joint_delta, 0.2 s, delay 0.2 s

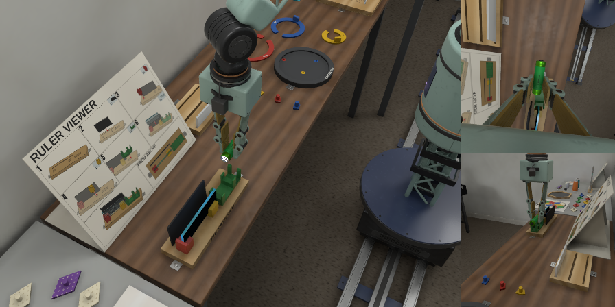R joints -54 47 92 -1 42 144, 526 682 916, 0 -2 -100, -100 -1 0, 26. Torso joints 143. Camera 144 1390 1806, 31 -58 -75, -88 -48 1

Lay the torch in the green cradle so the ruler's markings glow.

R466533429509531528474
